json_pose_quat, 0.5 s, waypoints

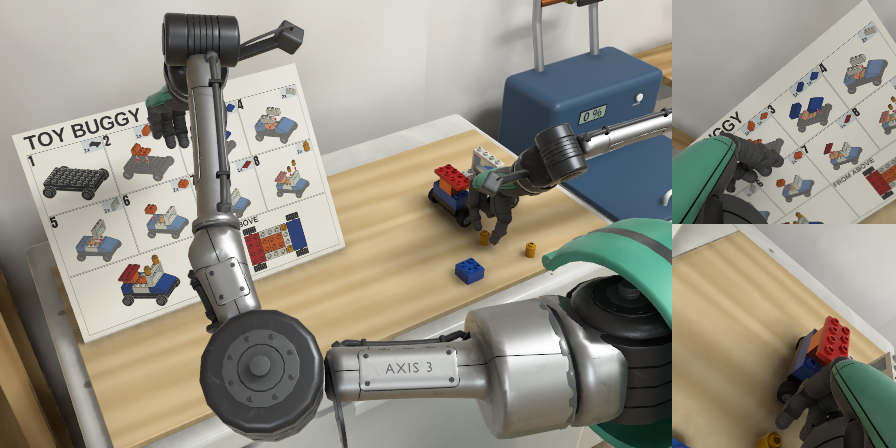R 493 -13 39, 0 2 -100, 100 3 1, 13, tips 15 27 124, 16 66 126, 6 43 74, -10 40 66, -21 39 60. L 541 407 284, 0 0 -100, -100 0 0, 96, tips 15 12 123, 21 -106 124, 4 -106 125, -13 -107 122, -28 -104 102. Base. Camera -209 610 759, 71 -36 -61, -47 -88 -3
{"right": {"position": [0.493, -0.013, 0.039], "rotation": [0.004, -0.696, -0.718, -0.008], "gripper": 0.013, "thumb": [0.015, 0.027, 0.124], "index": [0.016, 0.066, 0.126], "middle": [0.006, 0.043, 0.074], "ring": [-0.010, 0.040, 0.066], "little": [-0.021, 0.039, 0.060]}, "left": {"position": [0.541, 0.407, 0.284], "rotation": [0.001, 0.706, -0.708, 0.001], "gripper": 0.096, "thumb": [0.015, 0.012, 0.123], "index": [0.021, -0.106, 0.124], "middle": [0.004, -0.106, 0.125], "ring": [-0.013, -0.107, 0.122], "little": [-0.028, -0.104, 0.102]}, "base": [0.000, 0.000, 0.000]}

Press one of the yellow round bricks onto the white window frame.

{"right": {"position": [0.492, -0.012, 0.034], "gripper": 0.005, "thumb": [0.015, 0.032, 0.124], "index": [0.016, 0.061, 0.126], "ring": [-0.010, 0.040, 0.065], "little": [-0.021, 0.039, 0.059]}}
